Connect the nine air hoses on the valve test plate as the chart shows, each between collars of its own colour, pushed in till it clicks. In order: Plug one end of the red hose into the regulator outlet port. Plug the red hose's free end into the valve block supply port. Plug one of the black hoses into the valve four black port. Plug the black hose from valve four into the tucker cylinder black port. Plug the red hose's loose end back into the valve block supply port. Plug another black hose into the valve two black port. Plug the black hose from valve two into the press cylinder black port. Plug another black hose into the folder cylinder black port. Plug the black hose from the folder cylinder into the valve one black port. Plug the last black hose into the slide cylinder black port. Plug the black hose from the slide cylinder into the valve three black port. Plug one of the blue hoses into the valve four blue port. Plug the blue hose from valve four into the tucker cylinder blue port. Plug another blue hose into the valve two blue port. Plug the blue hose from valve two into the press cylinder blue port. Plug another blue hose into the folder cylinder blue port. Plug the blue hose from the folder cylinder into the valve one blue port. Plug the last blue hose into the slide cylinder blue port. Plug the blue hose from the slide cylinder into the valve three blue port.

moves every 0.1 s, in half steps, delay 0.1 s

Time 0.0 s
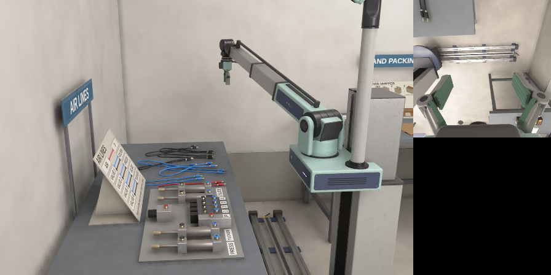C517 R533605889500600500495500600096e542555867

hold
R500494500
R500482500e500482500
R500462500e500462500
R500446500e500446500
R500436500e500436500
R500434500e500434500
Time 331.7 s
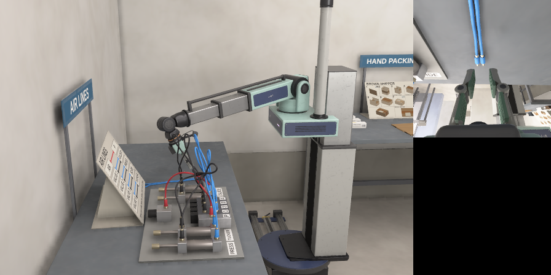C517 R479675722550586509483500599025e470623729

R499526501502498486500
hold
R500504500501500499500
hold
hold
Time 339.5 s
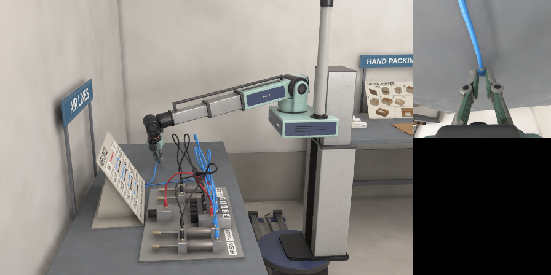C517 R433682769504593537401500511011e455625756

R408498501500456500500
R409500497500456500500
R409500491500456500500
R409500486500456500500
R413500481499458501500
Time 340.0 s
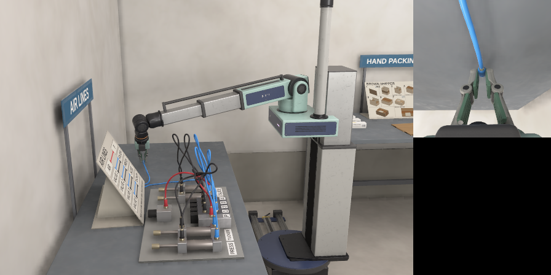C517 R413682768493593537402501479011e442625754

R440500485500470503500
R470500491
hold
hold
hold
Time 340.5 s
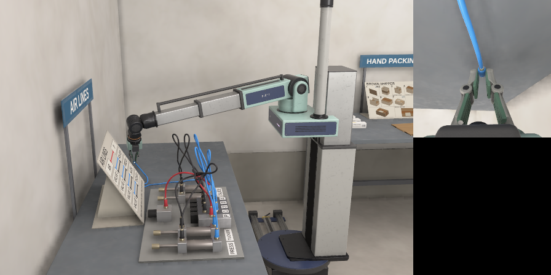C517 R407682766488593536405500469011e438625753

R492502509500498500500
R485502519500496500500
R478504526500494500500
R478504526500494500500
R477504525500494500500
R478504523
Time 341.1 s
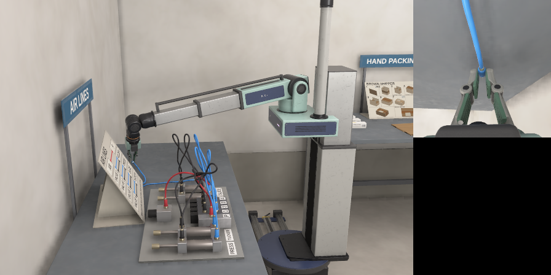C517 R404683770487593535406500466011e435626757

R484504517500496500500
hold
hold
hold
R528506499507512501500
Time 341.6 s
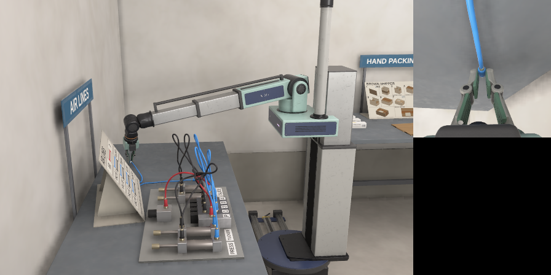C517 R401683772486593535407500464011e433627759

R556512495516524504500
R579518492521532506500
R580518491521534506514
R558512494516524504500
hold
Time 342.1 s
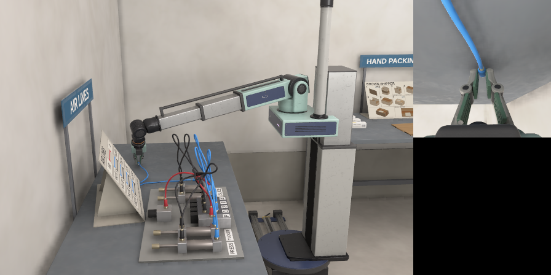C517 R416686771491587549401499483026e443632751

hold
hold
R500492500
R500482497499500499500
R500466492491500497500
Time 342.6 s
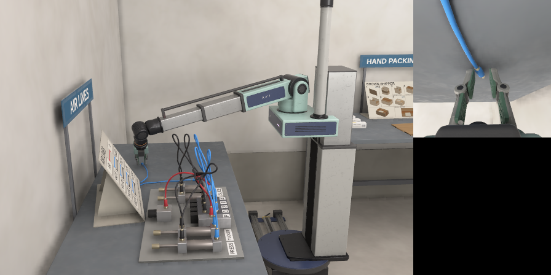C517 R416685771492587549401500484026e444631751

R501456482483500498540
R501458470472500495540
R499466463463498495540
R499482458457498493540
R497492456457498493522
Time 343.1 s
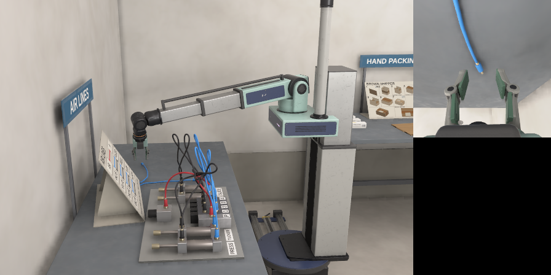C517 R416678764495596528401500483069e443621755

R497500453456498491500
R496504455456498491500
R497504456455498493500
R497504456455498493500
R499504455455498493500
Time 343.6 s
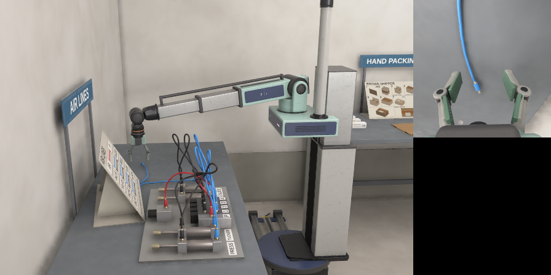C517 R416678755500600499402500482070e440618762

R497504456457498493500
R497504456457498493500
R499504455456498491500
R499504452456498491500
R497504453456498491500
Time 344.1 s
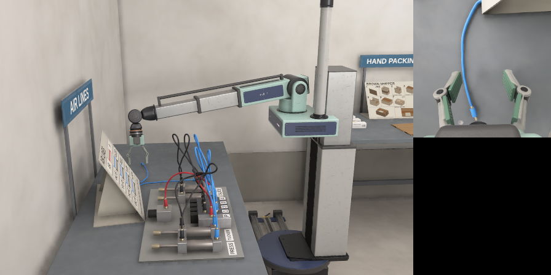C517 R415679746507594468402500480070e436622769

R500502450456498491500
R503504442456498491500
R511508425456498491500
R513512413459498491500
R511508433470500494500
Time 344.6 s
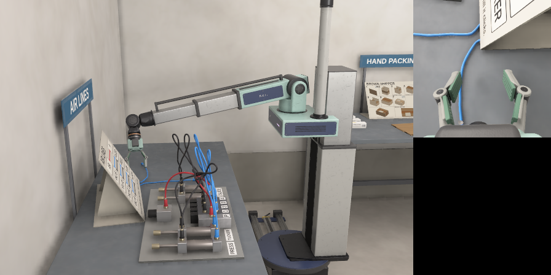C517 R416681732513579440402500479070e433631771

R507504463
hold
R501500499
hold
hold
R500502500504508501460
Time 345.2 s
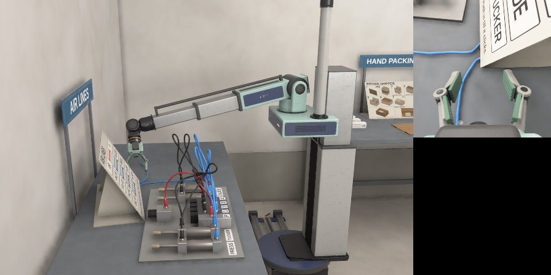C517 R417681727514574435402500479070e433634769

R503502500509516503500
R507502498514526502500
R507500498517532502500
R508502497520536499500
R508502497520536499500
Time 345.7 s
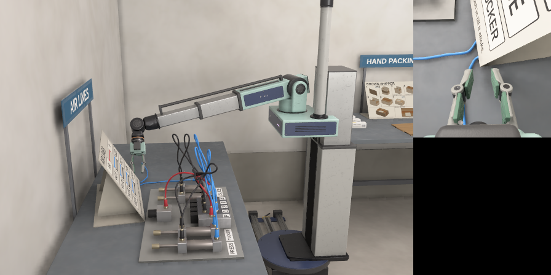C517 R418681727502581441400500497030e441631766

R510502495521536498500
R508502497521538498500
R508502497521538498500
R508502494520538497500
R508502491521538495500
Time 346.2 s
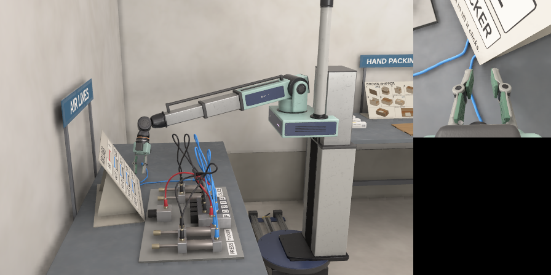C517 R420682726489589455403500524030e450627759

R507502490520538494500
R507502487520538494500
R508504488518538492500
R510504487518538490500
R510504487518538490500
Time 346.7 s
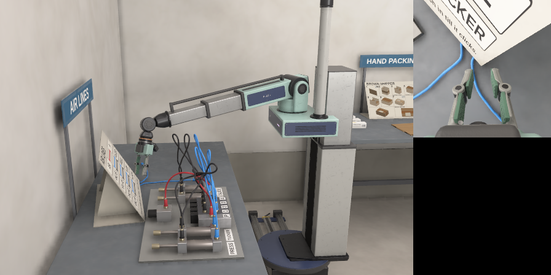C517 R422683724484595472414500551030e454625748

R508504486517538488500
R508504486517538488505
R507504487515538487500
R505506486514538485500
R502508486512538484500
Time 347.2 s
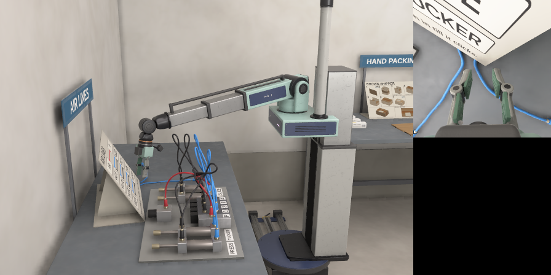C517 R423683721487598488431500573035e454624738

R500512486512538484500
R495514487512538484500
R493516487511536486500
R493514493507524490500
R496508496503512494500
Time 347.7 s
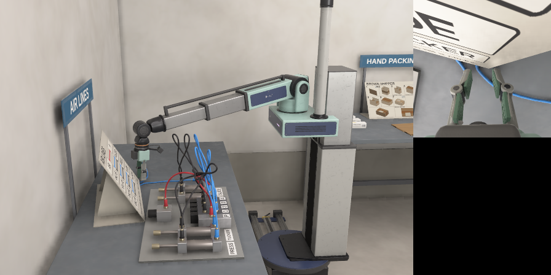C517 R423686718496600498453499588035e448626730

hold
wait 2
R499506501
R497512503
R497516503
R497512503500500500491
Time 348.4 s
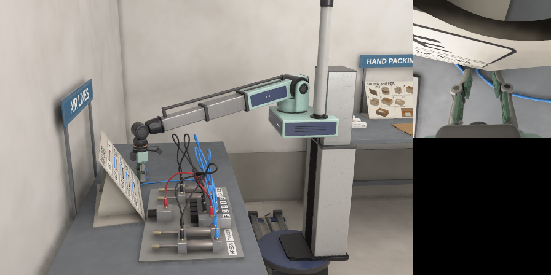C517 R422688718497600498454500589035e447627730

R499506501500496500500
R500502500500492500480
R500502500500488500500
R500500500500486500500
R500500500500488500500
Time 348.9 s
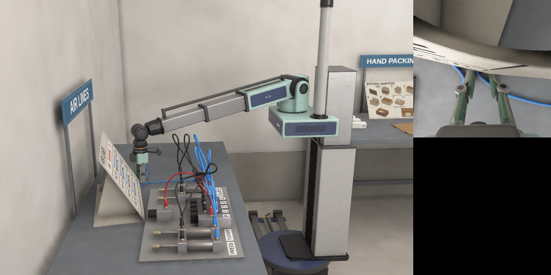C517 R422689719497600498450500587024e446628730

hold
hold
hold
hold
R501500499500498500490
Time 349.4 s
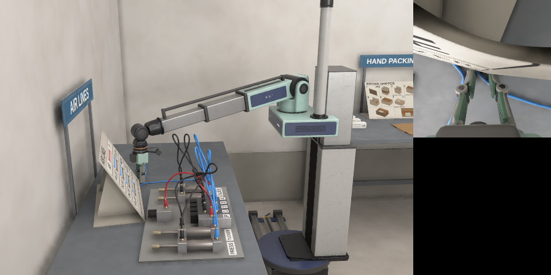C517 R422689718497600498447500585023e446628730

hold
R501500501500490500500
R500500503499480499500
R502500504499472499500
R502500504500468500500
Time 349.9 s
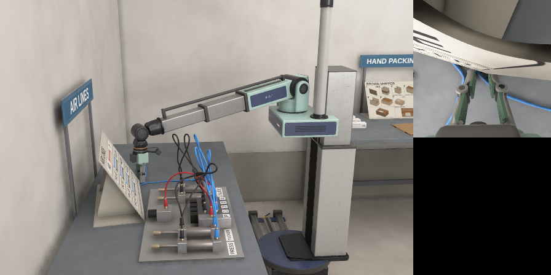C517 R422689719497600498442500582021e446628730

R502500504503468500500
R502500504503472500490
R500500503501480499500
hold
hold
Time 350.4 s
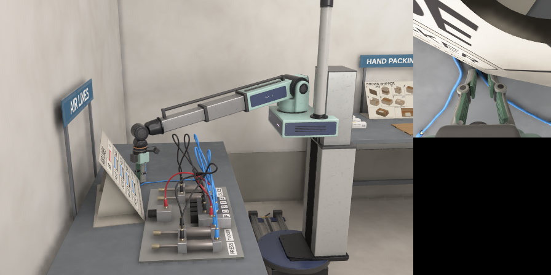C517 R422689719498600497429500570018e446628731

hold
hold
hold
hold
hold
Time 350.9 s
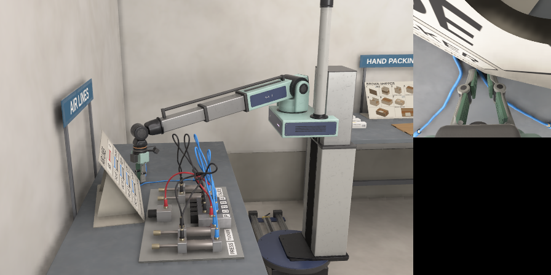C517 R422689719498600498428500569017e446628731

hold
R501500499500504500490
R501500499500508500500
R501500499500510500500
R500500497500512500500
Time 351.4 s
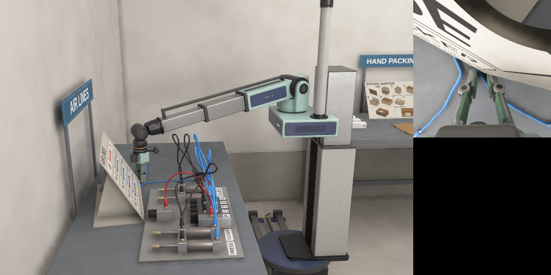C517 R422689719498600498429500571016e446628731

R499500499501512501500
R499500499501512501500
R499500499501512501500
R499500499500512500500
hold
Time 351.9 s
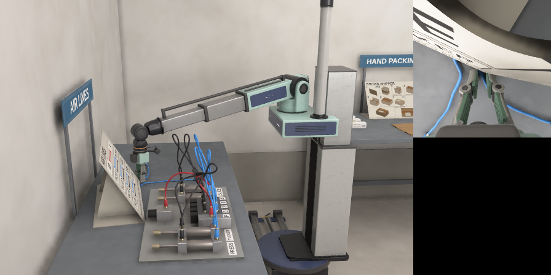C517 R422689719498600498436500577013e446628730

hold
hold
hold
hold
hold
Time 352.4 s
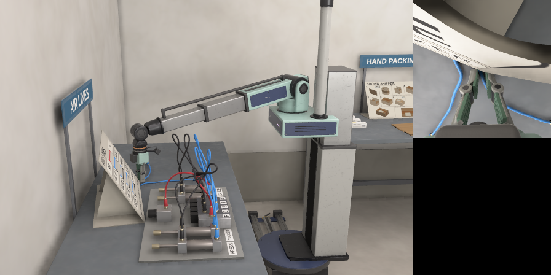C517 R422689719498600498438501578012e446628730

hold
hold
hold
hold
hold
